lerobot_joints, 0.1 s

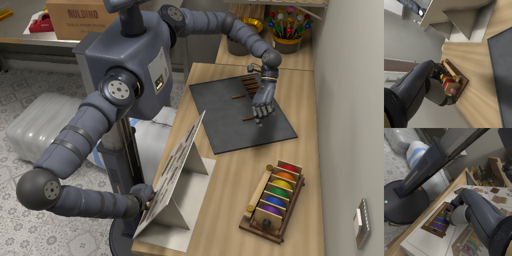R joints 55 95 -125 128 122 -26 -135, 131 -271 66, 16 20 -97, -38 92 12, 0, tips 14 39 124, 18 50 125, 6 44 71, -10 40 64, -21 39 57. L joints 51 55 -63 109 98 -58 -85, 472 140 193, 39 -20 -90, 44 90 0, 40, tips 15 -9 124, 15 -84 126, 6 -44 74, -10 -40 66, -21 -39 60. Torso joints 845. Base. Camera 569 -931 1170, -25 67 -69, 95 31 -4
{"right_j1.pos": 54.7, "right_j2.pos": 95.4, "right_j3.pos": -124.5, "right_j4.pos": 128.1, "right_j5.pos": 121.9, "right_j6.pos": -25.9, "right_j7.pos": -135.4, "right_grip.pos": 0, "right_thumb_x.pos": 14.4, "right_thumb_y.pos": 38.6, "right_thumb_z.pos": 124.4, "right_index_x.pos": 17.5, "right_index_y.pos": 49.8, "right_index_z.pos": 125.1, "right_middle_x.pos": 6.3, "right_middle_y.pos": 43.5, "right_middle_z.pos": 71.3, "right_ring_x.pos": -9.5, "right_ring_y.pos": 40.3, "right_ring_z.pos": 63.7, "right_little_x.pos": -21.1, "right_little_y.pos": 39.2, "right_little_z.pos": 57.3, "left_j1.pos": 51.1, "left_j2.pos": 55.2, "left_j3.pos": -62.6, "left_j4.pos": 109.1, "left_j5.pos": 98.5, "left_j6.pos": -57.6, "left_j7.pos": -85.4, "left_grip.pos": 41, "left_thumb_x.pos": 15.1, "left_thumb_y.pos": -9.2, "left_thumb_z.pos": 124.3, "left_index_x.pos": 14.9, "left_index_y.pos": -84.2, "left_index_z.pos": 125.5, "left_middle_x.pos": 6.0, "left_middle_y.pos": -43.5, "left_middle_z.pos": 74.2, "left_ring_x.pos": -10.1, "left_ring_y.pos": -40.2, "left_ring_z.pos": 66.2, "left_little_x.pos": -21.0, "left_little_y.pos": -39.3, "left_little_z.pos": 59.6, "t1.pos": 844.9, "forward.pos": 0.0, "left.pos": 0.0, "turn_left.pos": 0.0}

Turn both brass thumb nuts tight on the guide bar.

{"right_j1.pos": 55.5, "right_j2.pos": 93.7, "right_j3.pos": -122.6, "right_j4.pos": 127.3, "right_j5.pos": 121.6, "right_j6.pos": -27.1, "right_j7.pos": -132.3, "right_grip.pos": 0, "right_thumb_x.pos": 14.7, "right_thumb_y.pos": 42.8, "right_thumb_z.pos": 123.4, "right_index_x.pos": 17.4, "right_index_y.pos": 51.1, "right_index_z.pos": 125.2, "right_middle_x.pos": 6.3, "right_middle_y.pos": 43.5, "right_middle_z.pos": 72.4, "right_ring_x.pos": -9.6, "right_ring_y.pos": 40.2, "right_ring_z.pos": 64.1, "right_little_x.pos": -20.7, "right_little_y.pos": 39.3, "right_little_z.pos": 57.2, "left_j1.pos": 51.1, "left_j2.pos": 55.1, "left_j3.pos": -62.6, "left_j4.pos": 109.0, "left_j5.pos": 98.5, "left_j6.pos": -57.6, "left_j7.pos": -85.4, "left_grip.pos": 41, "left_thumb_x.pos": 14.6, "left_thumb_y.pos": -8.9, "left_thumb_z.pos": 124.2, "left_index_x.pos": 14.9, "left_index_y.pos": -84.7, "left_index_z.pos": 125.5, "left_middle_x.pos": 6.0, "left_middle_y.pos": -43.5, "left_middle_z.pos": 74.3, "left_ring_x.pos": -10.1, "left_ring_y.pos": -40.2, "left_ring_z.pos": 65.6, "left_little_x.pos": -20.6, "left_little_y.pos": -39.3, "left_little_z.pos": 59.7, "t1.pos": 844.9, "forward.pos": 0.0, "left.pos": 0.0, "turn_left.pos": 0.0}
